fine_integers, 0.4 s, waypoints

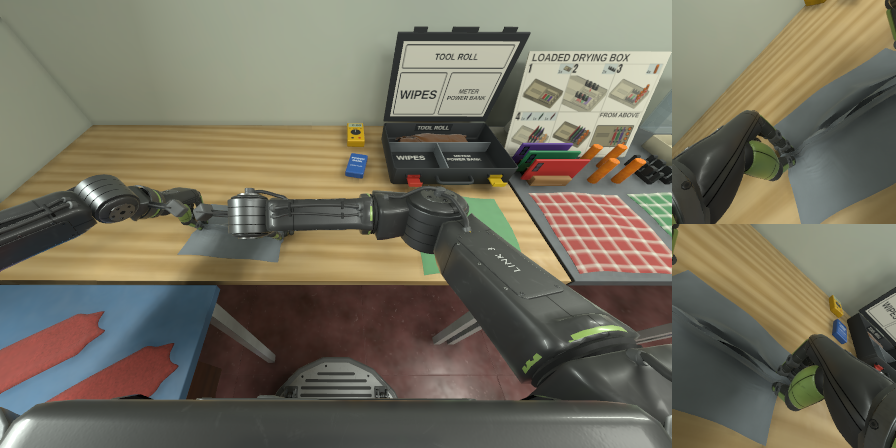R 451 143 16, 3 -1 -100, 99 -11 3, 0, tips 16 31 123, 21 45 124, 4 43 124, -12 47 121, -27 86 110. L 479 355 17, 1 -1 -100, -99 17 -1, 0, tips 16 -35 124, 21 -49 125, 8 -50 125, -12 -47 122, -28 -49 109. Base. Head 0 52. Camera 96 3 503, 61 0 -79, 0 -100 0
45109,14325,1586,23274,20770,226,0,1623,3133,12285,2126,4521,12389,390,4268,12361,-1239,4723,12147,-2739,8562,10974,47868,35453,1705,-20213,23995,-250,0,1608,-3498,12448,2148,-4925,12534,815,-4978,12518,-1223,-4701,12151,-2797,-4882,10942,0,0,0,19,9093

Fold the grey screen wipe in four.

45356,14309,5377,23188,20890,204,0,2006,6636,10573,1757,2575,11280,554,3579,11910,-1240,4722,12149,-2736,8568,10972,48050,35444,5403,-20345,23916,-236,0,2097,-7702,10113,1754,-2547,11280,464,-3809,11856,-1223,-4694,12151,-2787,-4878,10942,3,1,2,23,9092
